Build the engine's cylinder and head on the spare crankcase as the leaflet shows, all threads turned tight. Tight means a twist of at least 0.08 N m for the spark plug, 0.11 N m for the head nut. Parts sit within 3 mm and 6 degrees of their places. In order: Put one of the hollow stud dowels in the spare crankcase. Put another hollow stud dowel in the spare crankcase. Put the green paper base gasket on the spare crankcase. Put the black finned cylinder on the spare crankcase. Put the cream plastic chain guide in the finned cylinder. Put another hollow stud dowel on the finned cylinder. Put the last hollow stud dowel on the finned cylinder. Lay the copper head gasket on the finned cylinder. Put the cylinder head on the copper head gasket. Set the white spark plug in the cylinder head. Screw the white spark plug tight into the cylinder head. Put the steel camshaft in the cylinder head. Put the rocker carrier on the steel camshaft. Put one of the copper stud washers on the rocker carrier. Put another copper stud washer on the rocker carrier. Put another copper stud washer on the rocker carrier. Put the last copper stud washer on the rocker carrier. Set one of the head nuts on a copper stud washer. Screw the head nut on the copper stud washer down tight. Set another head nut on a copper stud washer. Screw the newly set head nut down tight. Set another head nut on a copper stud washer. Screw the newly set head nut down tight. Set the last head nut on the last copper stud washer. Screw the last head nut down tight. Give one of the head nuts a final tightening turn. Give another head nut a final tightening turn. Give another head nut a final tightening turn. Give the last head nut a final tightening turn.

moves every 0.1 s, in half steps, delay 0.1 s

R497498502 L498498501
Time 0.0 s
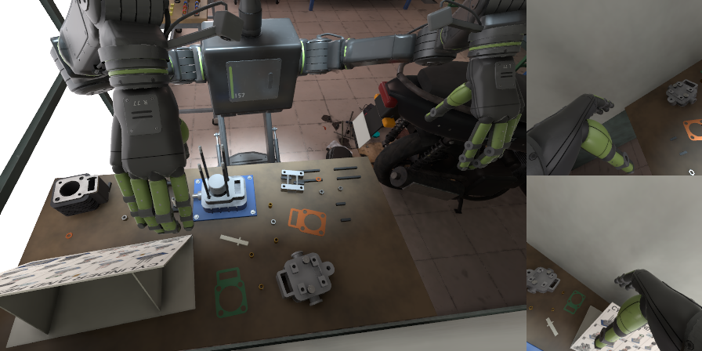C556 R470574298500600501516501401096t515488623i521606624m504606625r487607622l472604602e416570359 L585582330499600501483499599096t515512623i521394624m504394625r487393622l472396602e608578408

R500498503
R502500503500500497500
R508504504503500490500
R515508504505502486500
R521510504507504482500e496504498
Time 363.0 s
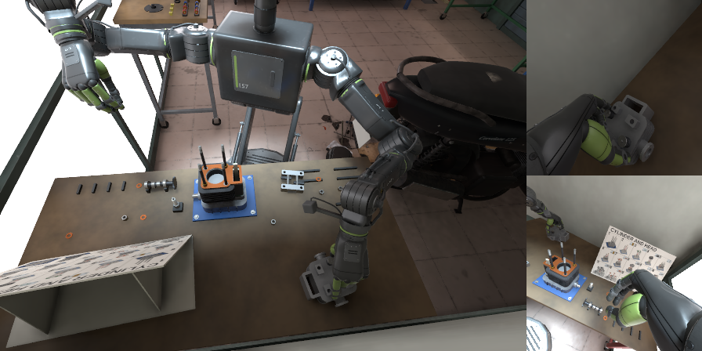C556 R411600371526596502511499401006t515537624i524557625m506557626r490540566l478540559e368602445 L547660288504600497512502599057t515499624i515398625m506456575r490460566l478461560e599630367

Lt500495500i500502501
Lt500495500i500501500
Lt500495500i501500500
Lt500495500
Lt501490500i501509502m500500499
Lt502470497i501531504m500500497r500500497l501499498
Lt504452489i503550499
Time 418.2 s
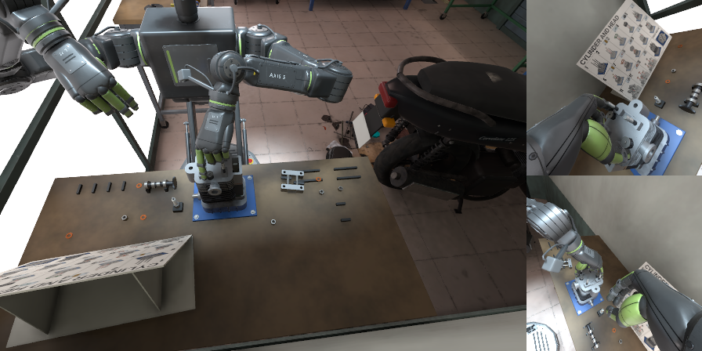C556 R428587354520596517567499425006t515537624i524557625m506557626r490540566l478540559e346589382 L469626348501600498531502595055t516497625i516400625m506455563r490457556l478458551e546600397

Lt500513498i500495498m500500506l500501503
Li499495498m500500506r500502510l501502505
Lm500500506r500501508l500501503
Li499500500m500501505l500500502
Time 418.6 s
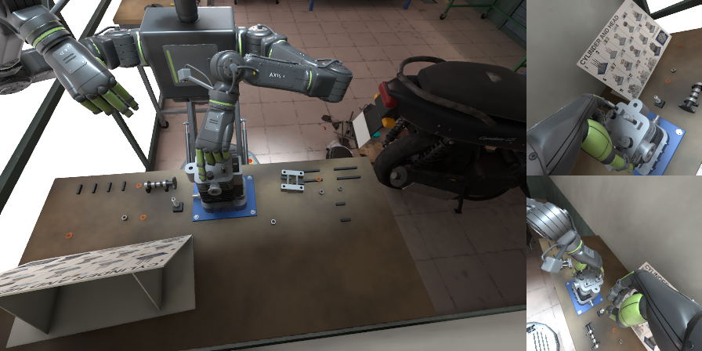C556 R428587355520596517567499425006t515537624i524557625m506557626r490540566l478540559e346589382 L469626348502600498532502595072t516511623i516393623m506455568r490459561l478460554e546600397

Li500502501m500501504r500500507l500500502
hold
Lr500499504
Lr501500503l501500501
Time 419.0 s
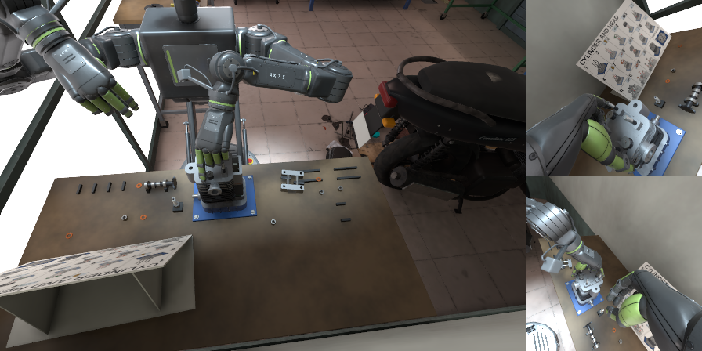C556 R428587354520596517567499425006t515537624i524557625m506557626r490540566l478540559e346589382 L469626348502600498532502595072t516512623i515393623m506457574r490461570l478460558e546600397

Lr501499502
Ll500500501
Lr500499501l500501501
hold
Lr499500499
Li500501500
Lr500500498
Lr500499497
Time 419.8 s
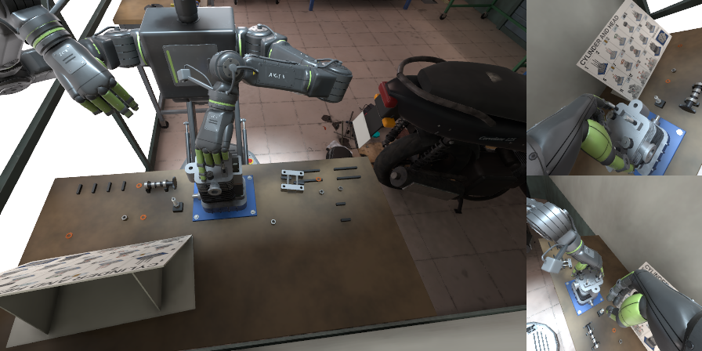C556 R428587354520596517567499425006t515537624i524557625m506557626r490540566l478540559e346589382 L469626348502600497532502595071t516512623i515395624m506457574r490460570l479461559e546600397

hold
Lr500499496
hold
Lr500500497
Lr500501498
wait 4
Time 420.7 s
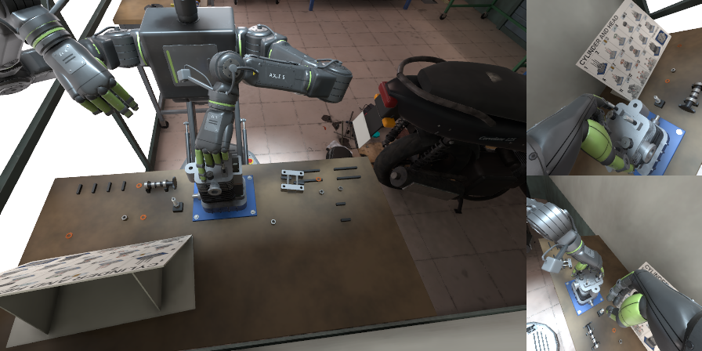C556 R428587354520596517567499425006t515537624i524557625m506557626r490540566l478540559e346589382 L469626348502600498532501595072t516512623i515395624m506457574r490460566l479461559e546600397

Lr500501500
hold
hold
Lr501501500
hold
Lr501501500
hold
hold
Lr500500501
hold
hold
Lr499499500
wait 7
Lr501500500
hold
hold
hold
hold
Lr500499500
hold
hold
Lr500500501
L502498496
L502494489502500499500
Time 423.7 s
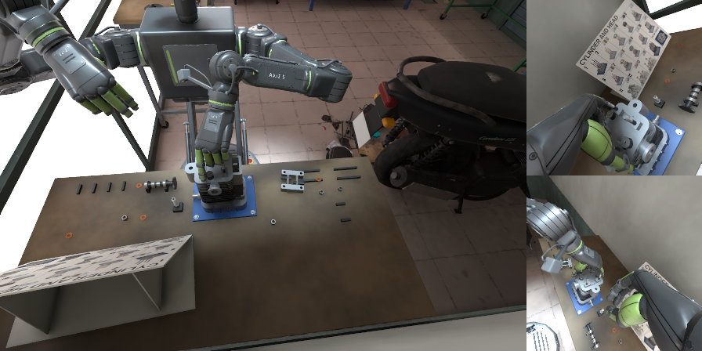C556 R428587354520596517567499425006t515537624i524557625m506557626r490540566l478540559e346589382 L469626348502600498532502595072t516512623i515395623m506457574r490459566l479461559e546600397

L500474490r499500501
L499452496
L498442501r500500499
L498444504r500500499
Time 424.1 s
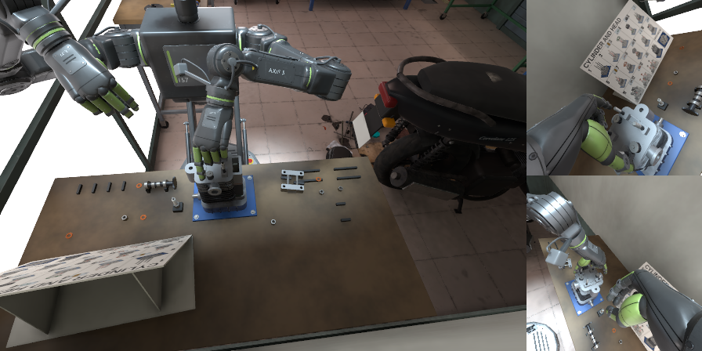C556 R428587354520596517567499425006t515537624i524557625m506557626r490540566l478540559e346589382 L469620346503600499532500595072t516512623i515395623m506457574r490460567l479461559e544597396

L500454503
L501466502
L501482502
hold
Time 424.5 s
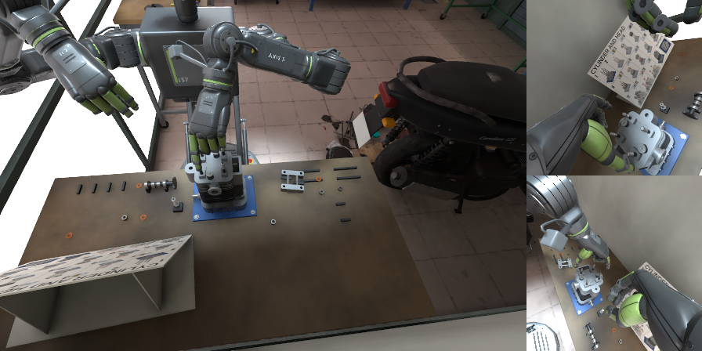C556 R428587354520596517567499425006t515537624i524557625m506557626r490540566l478540559e346589382 L469611346503600498532501595072t516512623i515395623m506457574r490460566l479461559e542593395

hold
hold
hold
hold
hold
L501498502
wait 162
Rt500496501i500505502m500498498
Rt500483503i500520504m499490488
Rt500466502i498535502m499483470
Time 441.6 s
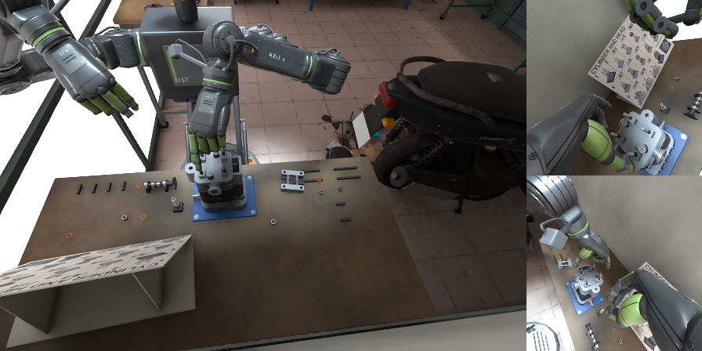C556 R428587354520596517567499425006t515536624i524558625m506557625r490540566l478540559e346589382 L469611346503600498532501595072t516512623i515395623m506457574r490460566l479461559e542592395

Rt500459499i495539498m500488460
Rt501467496i495529495m501498463
Ri494515496m501503479
hold
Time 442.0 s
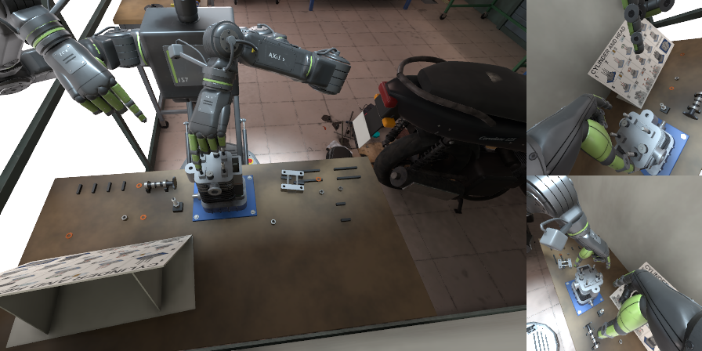C556 R428587354520596517567499425060t515495625i520600626m505541583r490540566l478540559e346589382 L469611346503600498532501595072t516512623i515395623m506457574r490460566l479461559e542592395

hold
Rt500499500i499502499
hold
hold
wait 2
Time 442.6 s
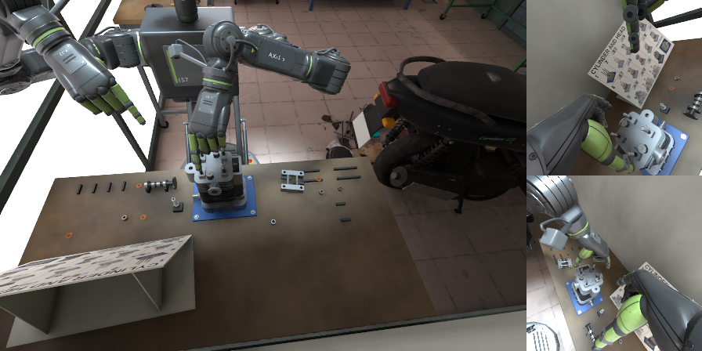C556 R428587354520596517567499425070t515488623i516603625m506544575r490540566l478540559e346589382 L469611346503600498532501595072t516512623i515395623m506457574r490460566l479461559e542592395

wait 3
L502498503t499498501i500501501
L518496511501498504500t499482502i500518502
L537492520502498506500
L563486531503498510500t500487500
L580482540502496513500t500491499i500510499e567514560
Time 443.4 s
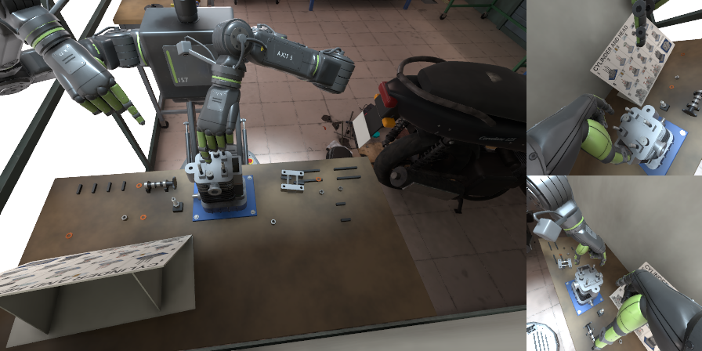C556 R428587354520596517567499425070t515488623i516603625m506544575r490540566l478540559e346589382 L474610348500600500531501595047t515496625i515411626m506457574r490460566l479461559e545593398

L592482546504496515500t500488500i500511500e572516573
L593482548505496514500t500486500i500512500
L595482547505496514500t500488500i500512500
L595482547505496514500t500491500i500505500
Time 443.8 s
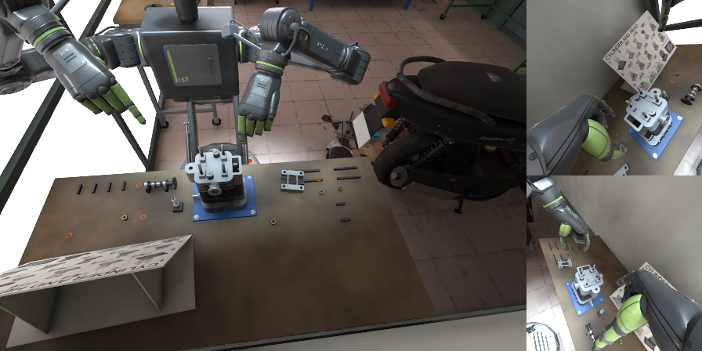C556 R429587354520596517567499425070t515488623i516603625m506544575r490540566l478540559e346589382 L494607358489599502527501596028t515483625i515424625m506457574r490460566l479461559e560597412

L591482545505496514500t500499500i500505500
L584484542505496514500t500498500
L569486536504496512500
L554488529503498508500t501493499i501507499m500500498r500500498l500499498
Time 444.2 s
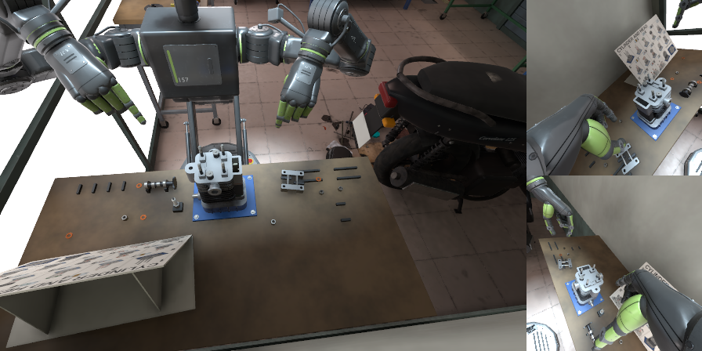C556 R429587354520596517567499425070t515488623i516603625m506544575r490540566l478540559e346589382 L513603366478598505524501597020t515478624i515430625m506457574r490460566l479461559e570602429

L536492521502500503500t500498500i500503500m500499500r501500500l501500500
L522494513502498503500t500494499i500506499m500500499r500500499l501500499
L509496506t499501500i499497500m500500502r500500501l500500501
L502496503500500500500l500500501
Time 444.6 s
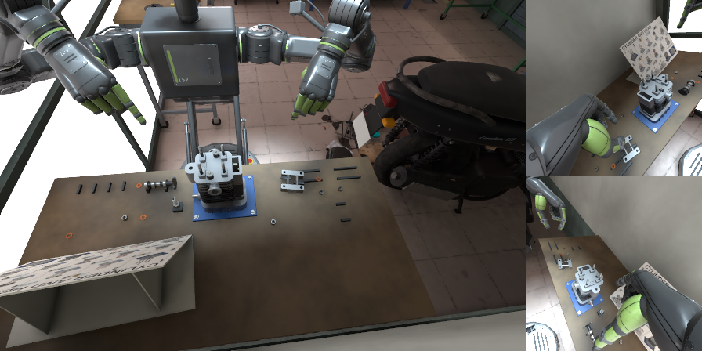C556 R429587354520596517567499425070t515488623i516603625m506544575r490540566l478540559e346589382 L520602370475597506523500597013t515473624i515435625m506457573r490460565l479461558e573604437

Lt500503501
L497498502
B500501499
B499507492
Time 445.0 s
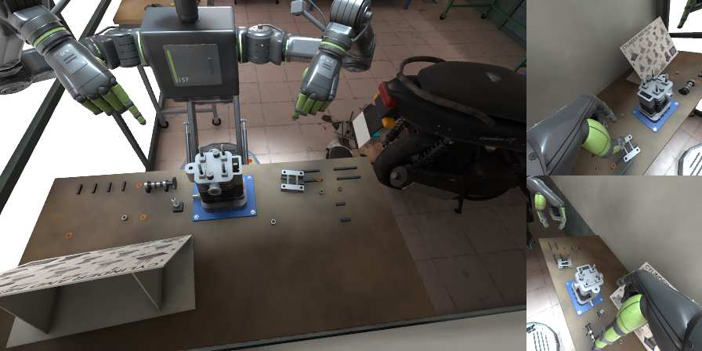C556 R429587354520596517567499425070t515488623i516603625m506544575r490540566l478540559e346589382 L521602370475597506523500597017t515476625i515431625m506457575r490460566l479461559e573604438

B497519478
B495533462
B494545449
B494552442
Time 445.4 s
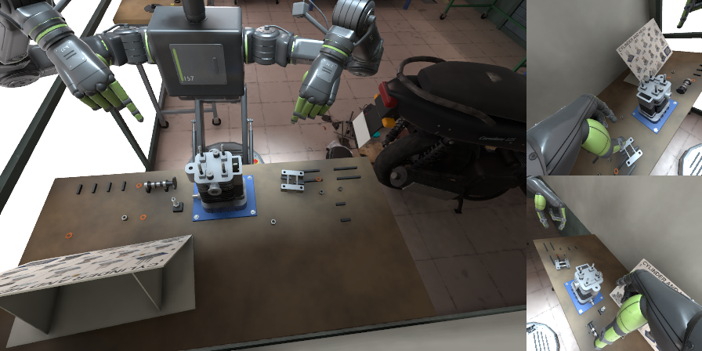C556 R428587358522596516560499420070t515488623i516603625m506544575r490540566l478540559e349589390 L521602366476597508531500595017t515476625i515431625m506457575r490460566l479461560e579604431

B494555438
B494554438
B494549444
B495541453
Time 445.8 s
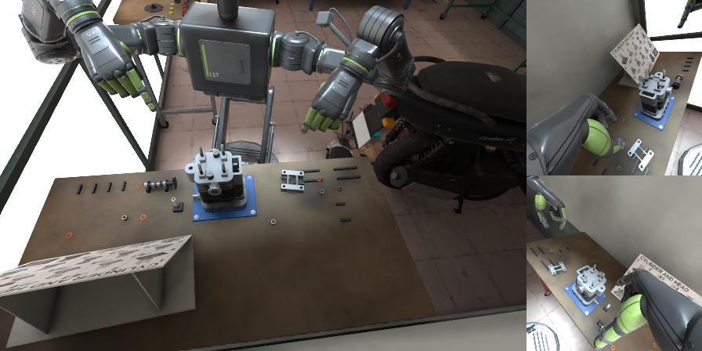C556 R435587367524596511544499410070t515488623i516603625m506544575r490540566l478540559e360589412 L527602358477597512548500588017t515476625i515431625m506457575r490460566l479461560e594604411

B496529466
B498515482
hold
hold
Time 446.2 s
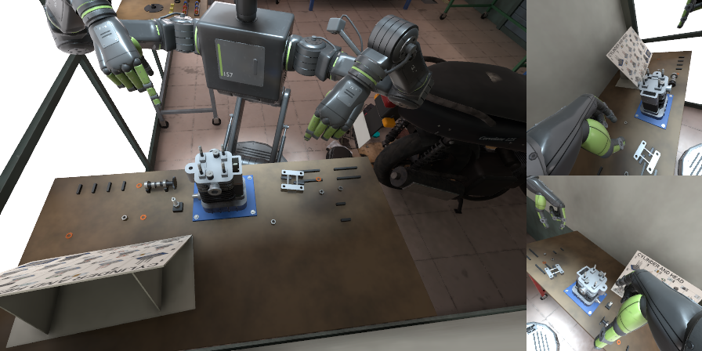C556 R437587370525597509537499407070t515488623i516602625m506544575r490540566l478540559e368589425 L529602353478597514555500583017t515476625i515431625m506457575r490460566l479461560e600603398

hold
hold
hold
hold
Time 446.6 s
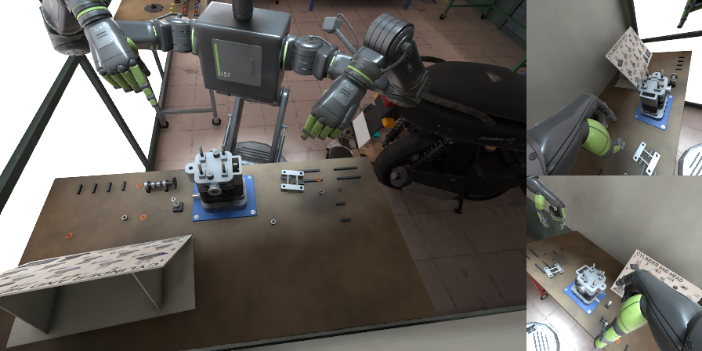C556 R436587370525596509537499407070t515488623i516602625m506544575r490540566l478540559e368589425 L527602353479597514555500583017t515476625i515431625m506457575r490460566l479461560e600604398

hold
hold
R498516494498500501500t500507502i500494501
R500536480498500504500t500514501i500488500
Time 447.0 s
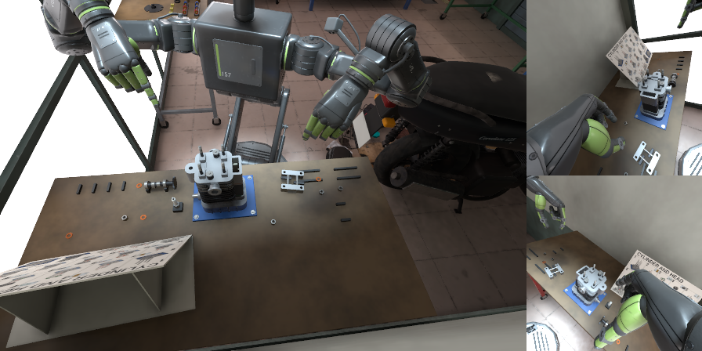C556 R436588370525596509537499407070t515488623i516602625m506544575r490540566l478540559e368589424 L528602353478597514555500583017t515476625i515431625m506457575r490460566l479461560e601604398

R502558466498500507500
R503574458496500511500t500509500i500494499
R503586450496500511500t499509499i499491499
R502588449496500511500t499512500i499487500
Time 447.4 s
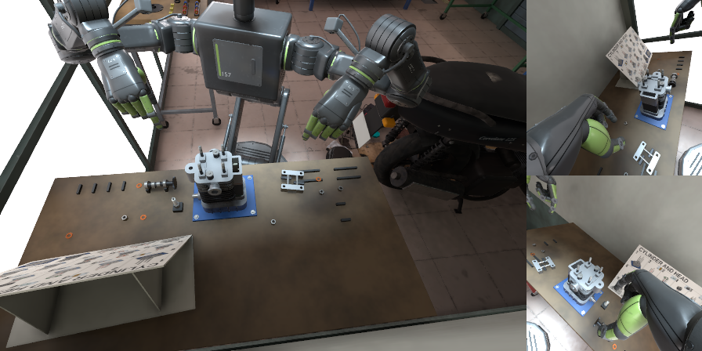C556 R437602361519598507537500407049t515502625i516590625m506544575r490540566l478540559e368594422 L528602353478597514555500583017t515476625i515431625m506457575r490460566l479461560e601604398

R500588447496500511500t500511500
R502590446493500510500t500511500i500488500e510534483
R502590449493500510500t500510500i500489500e509532486
R503590450494500512500t500509500i500495500e514534482 L500498503
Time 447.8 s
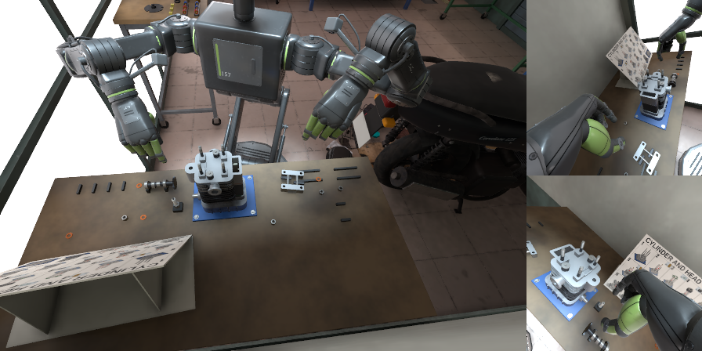C556 R436622349511599504537500407028t515516625i515574625m506544575r490540566l478540559e370603418 L528602353478597514555500583017t515476625i515431625m506457575r490460566l479461560e601603398

R502588453496500511500t500509500i500495500e519534478
R502580459494500509500t501502499i501494499m500500499
R501572472496500508500t500503500i500497500
R500558483496500505500t500503499i500497499
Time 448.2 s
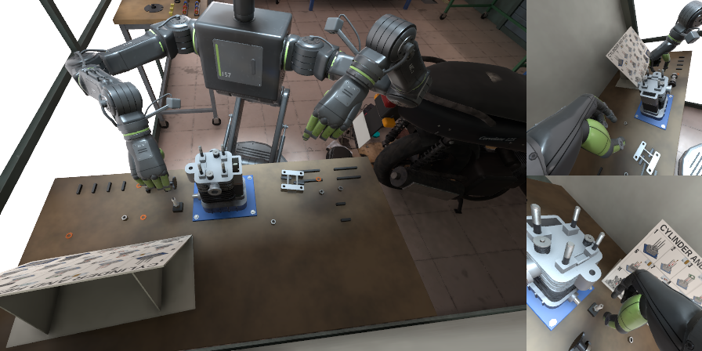C556 R437641339502600501537500407016t515524624i516567625m506544574r490540566l478540559e374610414 L528602353478597514555500583017t515476625i515431625m506457575r490460566l479461560e601604398

R500540493497500502500t500507499i500495499m500500498r500500498l501500498
R498526501t500501500i500499500m500500501r499500500l501499500
R500512503t500503499i500496499m500500499r500500499l501500499
Rt500497501i500503501m500500502r500500501l500500501
